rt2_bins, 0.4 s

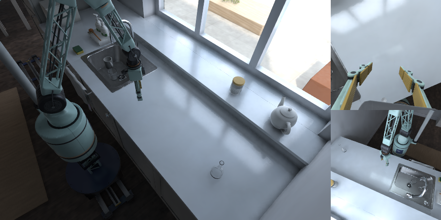R 507 -192 996, 2 -5 -100, -65 -76 2, 107. Base. Camera -88 -986 2045, 45 42 -79, 68 -74 0

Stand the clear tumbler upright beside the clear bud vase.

0 143 212 121 125 125 131 100 128 128 128
